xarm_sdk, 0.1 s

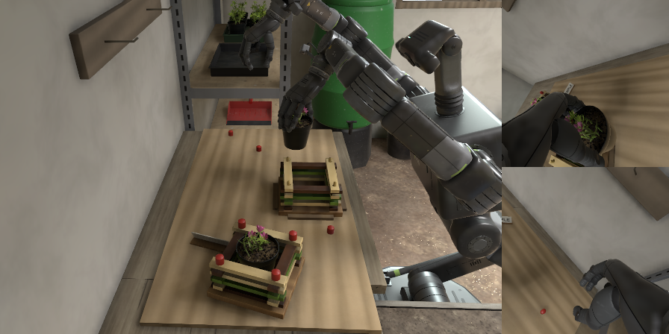R 587 -232 314, 0 0 -100, 97 25 0, 35, tips 15 22 124, 24 72 125, 6 72 126, -10 40 67, -21 39 60. L 477 -73 200, 1 0 -100, -82 -57 -1, 85, tips 15 3 125, 21 -97 126, 3 -97 125, -13 -93 122, -28 -95 107. Base. Camera 564 981 709, 4 -85 -53, -100 -3 -2
right.set_servo_cartesian([587.3, -232.2, 314.1, -180.0, -0.3, 104.6])
right.set_gripper_position(307)
right.move_thumb(15.0, 22.1, 124.3)
right.move_index(23.5, 71.8, 125.2)
right.move_middle(6.1, 71.7, 125.6)
right.move_ring(-10.0, 40.1, 66.5)
right.move_little(-21.0, 39.4, 60.0)
left.set_servo_cartesian([477.3, -72.6, 199.9, -179.7, -0.4, -55.5])
left.set_gripper_position(753)
left.move_thumb(15.3, 3.2, 125.5)
left.move_index(20.9, -97.0, 125.8)
left.move_middle(3.4, -96.7, 125.4)
left.move_ring(-12.7, -93.0, 121.8)
left.move_little(-28.1, -94.7, 106.8)
base.move(0.0, 0.0, 0.0)

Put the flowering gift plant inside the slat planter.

right.set_servo_cartesian([587.4, -231.9, 314.3, -180.0, -0.2, 104.6])
right.set_gripper_position(309)
right.move_thumb(15.2, 22.0, 124.2)
right.move_index(23.5, 71.9, 125.1)
right.move_middle(6.0, 71.9, 125.6)
right.move_ring(-10.1, 40.8, 66.0)
right.move_little(-21.0, 39.1, 59.6)
left.set_servo_cartesian([468.9, -40.6, 209.3, -179.5, 0.3, -40.0])
left.set_gripper_position(620)
left.move_thumb(14.3, -6.8, 126.5)
left.move_index(20.8, -90.9, 126.8)
left.move_middle(3.7, -91.3, 125.4)
left.move_ring(-12.6, -91.3, 121.8)
left.move_little(-28.1, -95.4, 106.7)
base.move(0.0, -0.1, 0.0)
